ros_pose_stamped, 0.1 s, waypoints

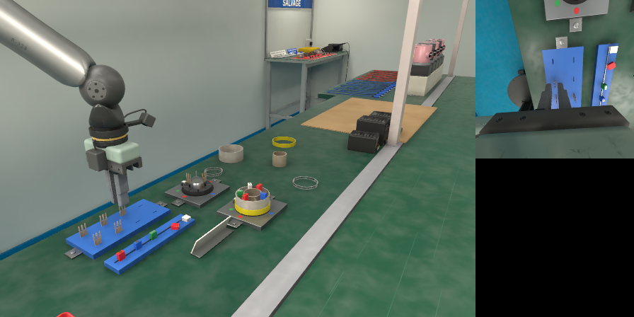R 353 -321 51, 0 0 -100, -1 -100 0, 12. Base. Camera -23 -879 386, 76 53 -37, 57 -82 -1
pose: {position: {x: 0.3529, y: -0.3213, z: 0.0514}, orientation: {x: -1.000, y: 0.004, z: 0.001, w: 0.002}}
gripper: {position: 0.0116}
base: {forward: 0.0000, left: 0.0000, turn_left: 0.000}

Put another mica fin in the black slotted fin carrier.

pose: {position: {x: 0.3529, y: -0.3213, z: 0.0374}, orientation: {x: -1.000, y: 0.002, z: 0.001, w: 0.001}}
base: {forward: 0.0001, left: 0.0000, turn_left: 0.000}
